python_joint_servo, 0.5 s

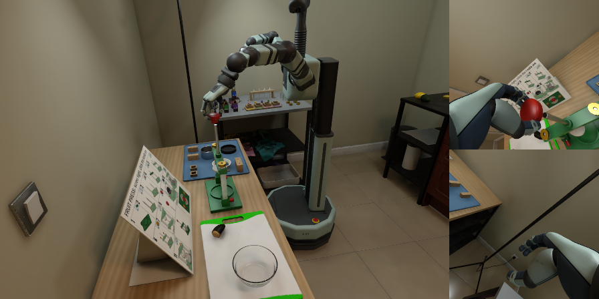R joints 158 57 41 126 52 -3 -32, 467 -234 1153, 6 10 -99, 98 16 7, 40, tips 12 13 104, 20 66 105, 6 66 105, -8 34 55. L joints 149 44 -22 45 10 -51 -34, 494 676 1214, 1 -2 -100, -89 -46 0, 36, tips 13 -15 104, 20 -64 105, 4 -62 105, -8 -36 47. Torso joints 795. Base. Camera 382 1584 1529, 8 -89 -45, -100 -5 -7
right.servo_j([2.766, 1.000, 0.710, 2.201, 0.912, -0.047, -0.562])
right.gripper.move(0.040)
right.move_thumb(0.012, 0.013, 0.104)
right.move_index(0.020, 0.066, 0.105)
right.move_middle(0.006, 0.066, 0.105)
right.move_ring(-0.008, 0.034, 0.055)
left.servo_j([2.604, 0.773, -0.381, 0.789, 0.179, -0.884, -0.588])
left.gripper.move(0.036)
left.move_thumb(0.013, -0.015, 0.104)
left.move_index(0.020, -0.064, 0.105)
left.move_middle(0.004, -0.062, 0.105)
left.move_ring(-0.008, -0.036, 0.047)
torso.move(0.795)
base.move(0.000, 0.000, 0.000)

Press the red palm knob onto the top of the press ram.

right.move_ring(-0.008, 0.034, 0.056)
left.servo_j([2.606, 0.767, -0.386, 0.794, 0.181, -0.879, -0.590])
left.gripper.move(0.021)
left.move_thumb(0.016, -0.045, 0.095)
left.move_index(0.019, -0.047, 0.101)
left.move_middle(0.004, -0.048, 0.100)
left.move_ring(-0.008, -0.035, 0.048)
